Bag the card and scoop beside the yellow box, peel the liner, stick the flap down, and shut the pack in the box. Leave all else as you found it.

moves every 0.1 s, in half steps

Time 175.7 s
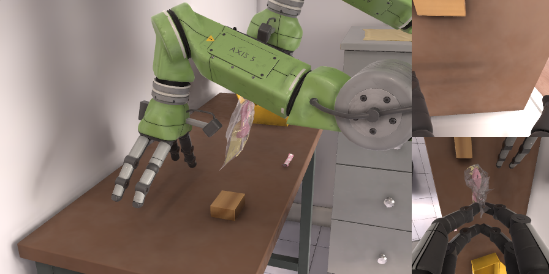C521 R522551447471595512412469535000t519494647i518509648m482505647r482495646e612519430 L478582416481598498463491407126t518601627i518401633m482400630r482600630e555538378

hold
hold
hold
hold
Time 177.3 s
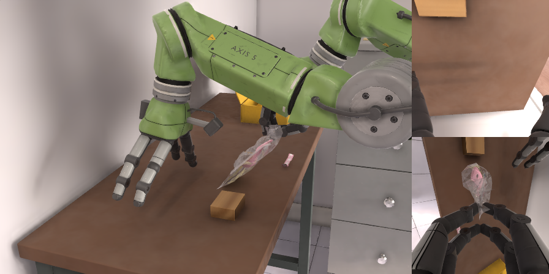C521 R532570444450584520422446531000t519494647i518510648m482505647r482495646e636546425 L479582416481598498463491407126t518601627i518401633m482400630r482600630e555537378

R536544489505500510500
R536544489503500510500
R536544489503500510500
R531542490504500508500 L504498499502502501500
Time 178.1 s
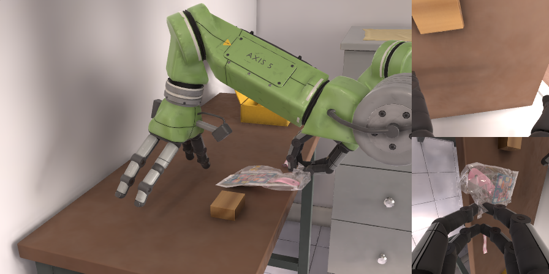C521 R544587440443579523427438529000t519494647i518510648m482505647r482495646e655557422 L483582416477597505449492415126t518601627i518401633m482400630r482600630e561543374

R514528496 L537496498507538509500
R507526498 L535498497506536508500
R503524499 L535498497506536508500
R502520501 L533498497506534508500
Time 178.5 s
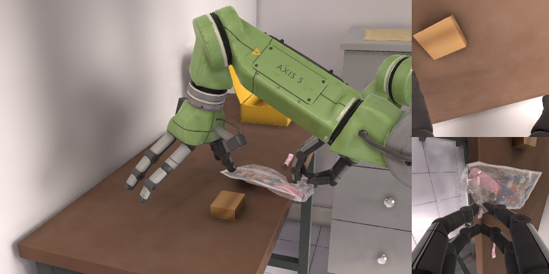C521 R545593439443579523427438529000t519494647i518510648m482505647r482495646e657558422 L490581416474595516428492431126t518601627i518401633m482400630r482600630e569549369

R502512501 L522498499504522506500
hold
hold
hold
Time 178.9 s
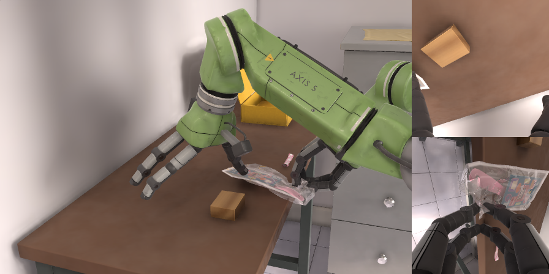C521 R545595439443579523427438529000t519494647i518510648m482505647r482495646e657559422 L493581416473594521422491438126t518601627i518401633m482400630r482600630e571551367

hold
Lm500506506
Lm500512509
Lm500517512
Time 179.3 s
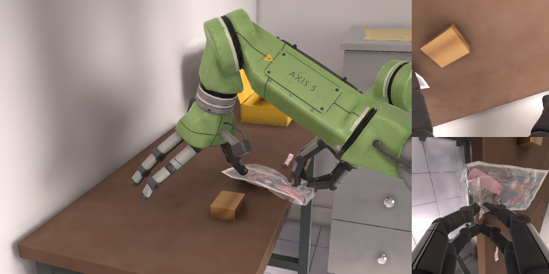C521 R545595439443579523427438529000t519494647i518510648m482505647r482495646e657559422 L493581416473594520422491438126t518601627i518401633m482404634r482600630e571551367

Lm500518511
Lm500518509
Lm500519508
Lm500519507
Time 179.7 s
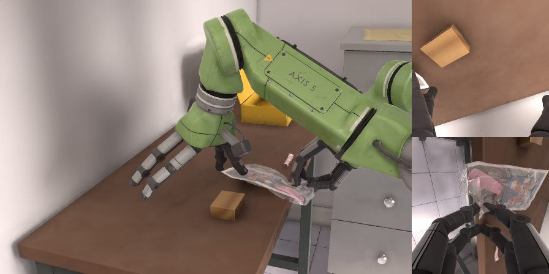C521 R545595439443579523427438529000t519494647i518510648m482505647r482495646e657559422 L493581416473594520422491438126t518601627i518401633m482426646r482600630e571551367

Lm500520506
Lm500520504
L503498499m500520503
Lm500520502
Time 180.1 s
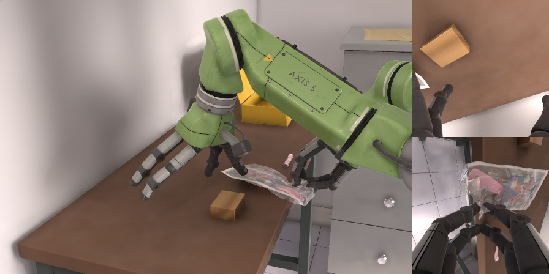C521 R545595439443579523427438529000t519494647i518510648m482505647r482495646e657559422 L493581416473594520422491438126t518601627i518401633m482450653r482600630e571551367

Lm500520500
Lm500496498
Lm500508499
Lm500520497
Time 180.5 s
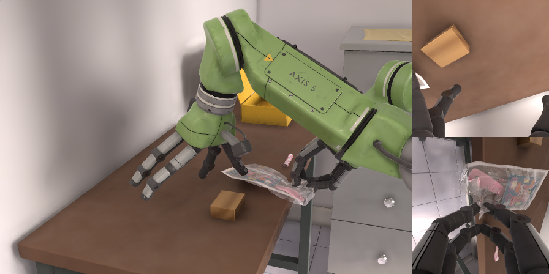C521 R545595439443579523427438529000t519494647i518510648m482505647r482495646e657559422 L493581416473594520422491438126t518601627i518401633m482460652r482600630e571551367

Lm500520498
Lm500519496
Lm500519495
Lm500518494
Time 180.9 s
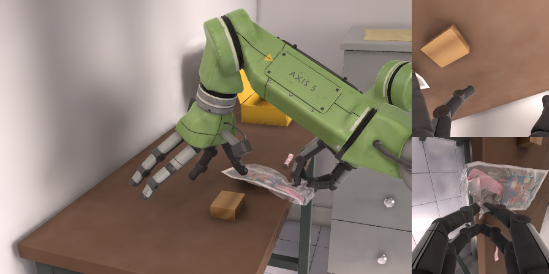C521 R545595439443579523427438529000t519494647i518510648m482505647r482495646e657559422 L493581416473594520422491438126t518601627i518401633m482486649r482600630e571551367

Lm500518493
Lm500517491
Lm500516491
Lm500513491
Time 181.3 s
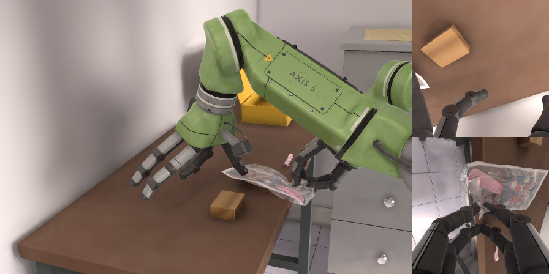C521 R545595439443579523427438529000t519494647i518510648m482505647r482495646e657559422 L493581416473594520422491438126t518601627i518401633m482506641r482600630e571551367

Lm500509492
Lm500505494
L504498499m500503494
L521502501500502500500m500503495
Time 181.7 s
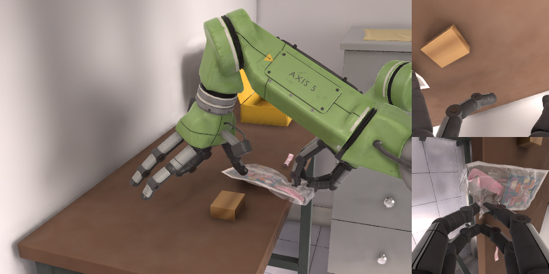C521 R545595439443579523427438529000t519494647i518510648m482505647r482495646e657559422 L493581416473594520422491438126t518601627i518401633m482517630r482600630e571551367

L538508501m500503494
L547510500500504500500m500502494
L547510500m500502494
L546512501500504500500m500502494
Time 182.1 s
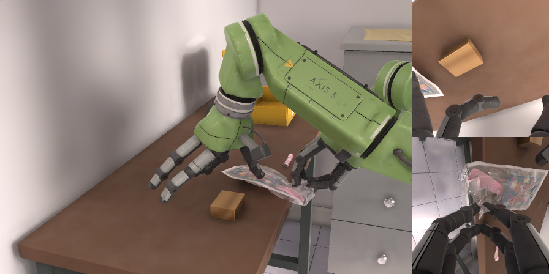C521 R545595439443579523427438529000t519494647i518510648m482505647r482495646e657559422 L501583416473594521421491440126t518601627i518401633m482520623r482600630e578554365

L544510501m500502494
L530506500m500501494
Lm500501494
Lm500501494
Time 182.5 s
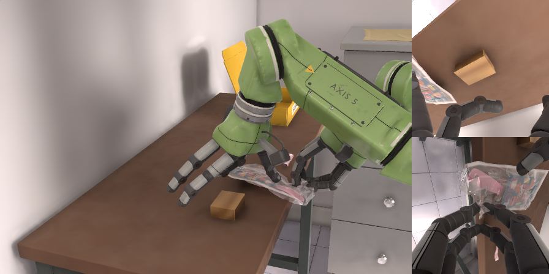C521 R545595439443579523427438529000t519494647i518510648m482505647r482495646e657559422 L507585416473594521420491441126t518601627i518401633m482522615r482600630e582556363

Lm500501494
L502500501m500500494
L511508500499500504500m500500494
L520516498497502509500m500500494
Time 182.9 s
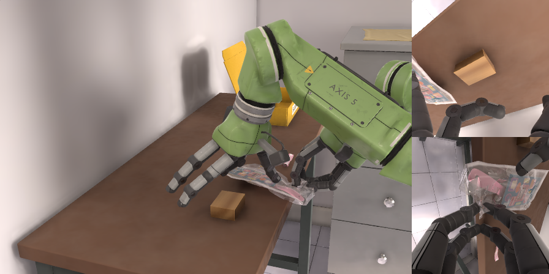C521 R545595440443579523427438529000t519494647i518510648m482505647r482495646e657559422 L507585416473594521420490441126t518601627i518401633m482523608r482600630e583557363

L520518498m500500494
L513516500499500504500m500499494
L504514499m500499494
L503514499
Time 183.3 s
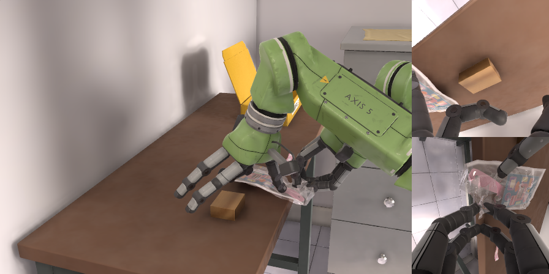C521 R545595439443579523427438529000t519494647i518510648m482505647r482495646e657559422 L510589416470593520420486441126t518601627i518401633m482522600r482600630e586559361

L503514499
L503514499m500500499
L500512500
L500510500
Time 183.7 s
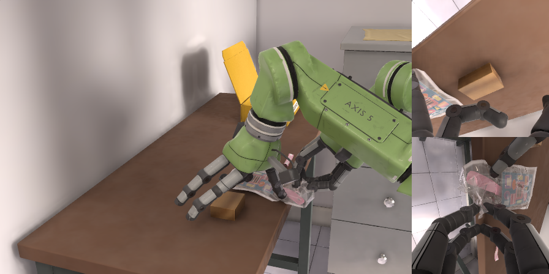C521 R545595439443579523427438529000t519494647i518510648m482505647r482495646e657559422 L510592416470593520420487441126t518601627i518401632m482522598r482600630e587560361

L503508499
hold
L503504499
hold
Rt500505496i500489495m500494496r500506496
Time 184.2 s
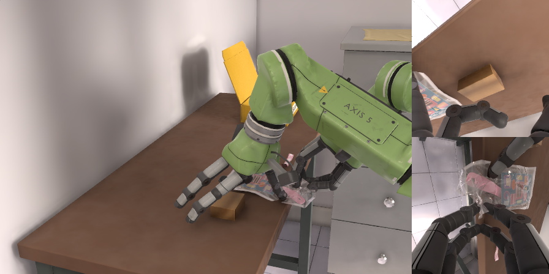C521 R545595439443579523427438529000t519494647i518510648m482505647r482495646e657559422 L510593416470593521420488441126t518601627i518400631m482522598r482600630e587560360

Rt500494499i500504500m500504500r500496500
Rt500492500m500504500r500495500
Rt500489501i500505500m500505500r500494501
Rt500487502i500506500m500506500r500493501
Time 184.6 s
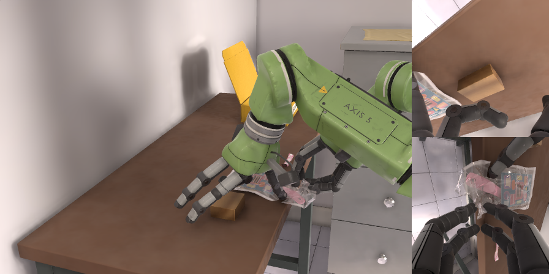C521 R545595439443579523427438529010t519486647i518512648m482509647r482490647e657559422 L510593416470593521420488441126t518601627i518400631m482522598r482600630e587560360

Rt500487501i500506500m500506500r500493501
Rt500487501i500507501m500507501r500493501
Rt500487501i500508501m500508502r500493501
Rt500487500i500508501m500508502r500493501
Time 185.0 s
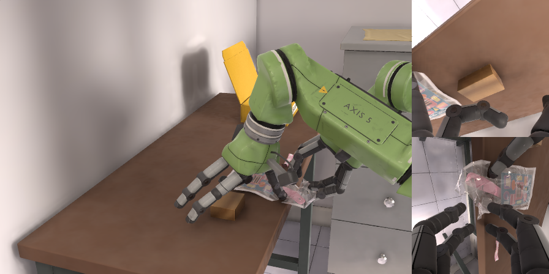C521 R545595439443579523427438529034t519470649i518520648m482516647r482482648e657559422 L510593416470593521420488441126t518601627i518400631m482522598r482600630e587560360

Rt500488499i500507501m500508501r500493501
Rt500489498i500507500m500507500r500493500
Rt500489498i500507500m500507500r500493500
Ri500507500m500507500r500493500
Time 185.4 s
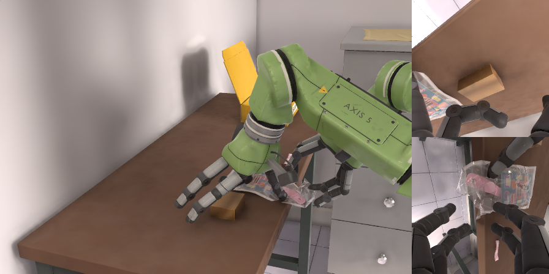C521 R545595439443579523427438529057t519455647i518528648m482525648r482474648e657559422 L510593416470593521420488441126t518601627i518400631m482522598r482600630e587560360

R503498499t500510500i500508498m500510498r500491498
R510498497t500507500i500511498m500514498r500487498
R517496493t500499500i500515498m500517498r500484498
R520496492t500492500i500513500m500514500r500486500
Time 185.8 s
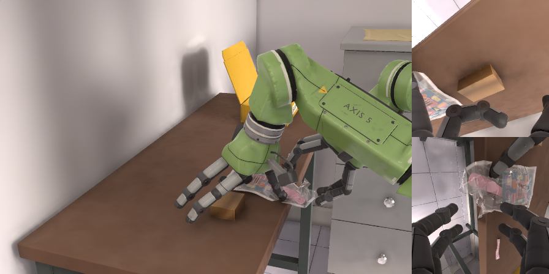C521 R547594439443579523427438529065t519458647i518539647m482539647r482461647e659559422 L510593416470593521420488441126t518601627i518400631m482522598r482600630e587560360

R517496489m500509500r500491500 L502502501
R509496486i500504500r500496500 L497502503
R502498482 L490502505
R495496479 L486502504
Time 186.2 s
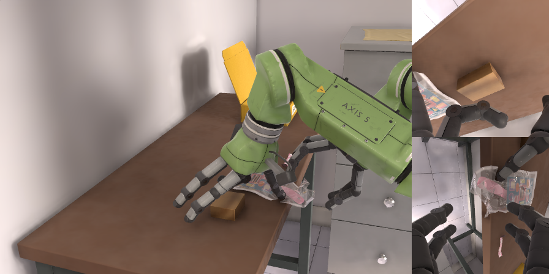C521 R549594436443579523427438529080t519452647i518548647m482548647r482452647e661559421 L509593416470593521420488441126t518601627i518399631m482522598r482600630e586560361

R492496476 L485500505
R492496476 L485500505i500499498
R493496476 L485500505
R492494476 L485498505
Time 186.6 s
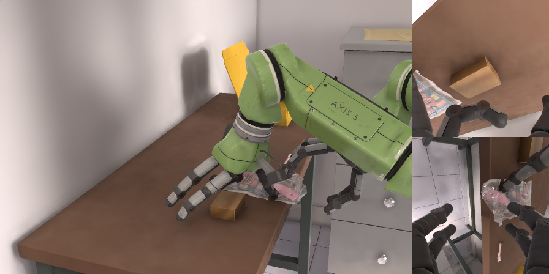C521 R547593431443579523427438529080t519452647i518548647m482548647r482452647e659558421 L505593418471593520420488441126t518601627i518399630m482522598r482600630e583559363

R491496478 L485500505
R496498486 L485500505
L488500504
hold
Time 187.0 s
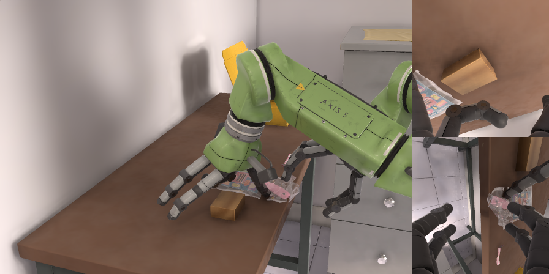C521 R546593428443579523427438529080t519452647i518548647m482548647r482452647e657558420 L502593419470593520420487441126t518601627i518399631m482522598r482600630e581558364

hold
L502498501
hold
R498498499
R487498502 L502502501
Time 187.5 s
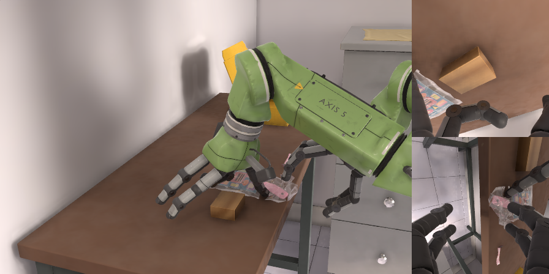C521 R546593428443579523427438529080t519452647i518548647m482548647r482452647e657558420 L502593419470593520420487441126t518601627i518399631m482522598r482600630e581558364

R475498504 L502504501
R468498506
R466496505
R468494506
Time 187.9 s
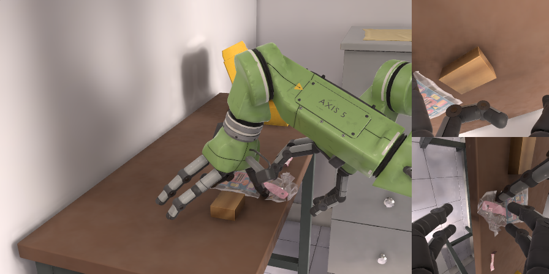C521 R540593429443579523427438529080t519452647i518548647m482548647r482452647e651557420 L502593419470593521420488441126t518601627i518399631m482522598r482600630e580558364

R471492505
R479490505
R486488504
R492488504
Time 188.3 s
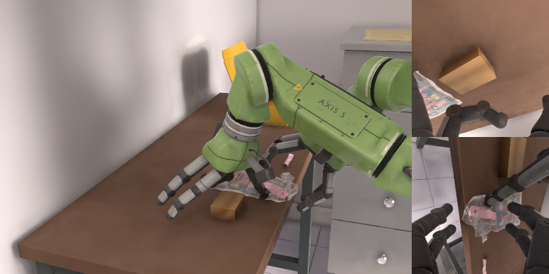C521 R534591430443579523427439529080t519452647i518548647m482548647r482452647e646556420 L502593419471593521420488441126t518601627i518399631m482522598r482600630e580558364

R492484504
R494484504
R495482502
R497482503
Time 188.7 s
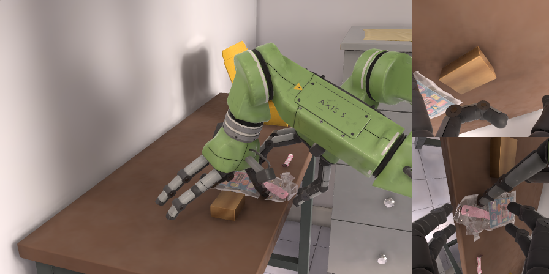C521 R533588431443579523427438529080t519452647i518548647m482548647r482452647e644555420 L502593419471593521420488441126t518601627i518399631m482522598r482600630e580558364

R497482503
R495486502
R490490503
R490492505
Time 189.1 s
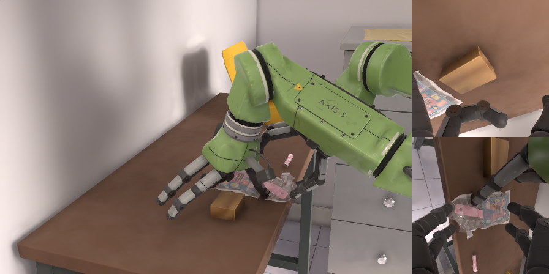C521 R531585432443579523427438529080t519452647i518548647m482548647r482452647e642553420 L502593419471593521420488441126t518601627i518399631m482522598r482600630e580558364

R490492505
R490496505
R492498506
R495496502
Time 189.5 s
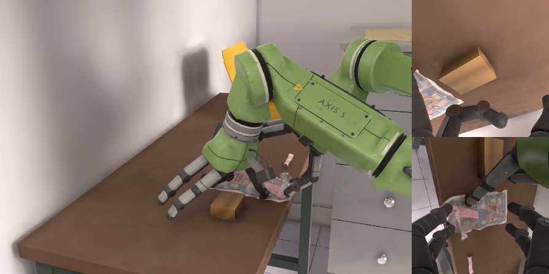C521 R528584433443579523427438529080t519452647i518548647m482548647r482452647e639552420 L502593419471593521420488441126t518601627i518399631m482522598r482600630e580558364

hold
hold
hold
R497498503
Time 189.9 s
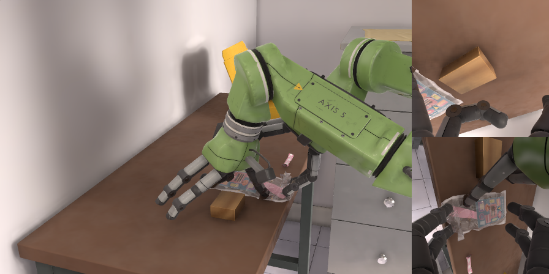C521 R528584433443579523427438529080t519452647i518548647m482548647r482452647e639552420 L502593419471593521420488441126t518601627i518399631m482522598r482600630e580558364

R492496506
R490494505
R490496505
hold
